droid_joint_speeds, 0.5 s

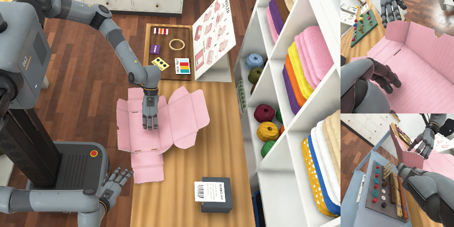R joints -20 41 3 107 89 -65 -83, 388 -321 815, 18 18 -97, 32 92 23, 26, tips 58 103 74, 33 143 96, 6 148 107, -22 144 97. L joints 41 40 -62 97 74 -51 -37, 502 15 848, 2 2 -100, -4 100 2, 61, tips 16 -8 123, 27 -86 125, 6 -86 124, -16 -87 121. Torso joints 745. Base. Camera 552 -704 1991, 4 55 -83, 100 1 5

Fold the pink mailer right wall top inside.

[0.77, 0.01, -0.33, -0.50, -0.26, -0.04, 0.08, 0.72, 0.000, 0.000, 0.000, 0.000, 0.000, 0.000, 0.000, 0.000, 0.000, 0.000, 0.000, 0.000, -0.09, 0.01, -0.02, -0.01, -0.16, 0.11, 0.15, 0.35, 0.000, 0.000, 0.000, 0.000, -0.002, 0.001, 0.000, 0.000, 0.000, 0.000, 0.000, 0.000, 0.000, 0.000, 0.000, 0.000]
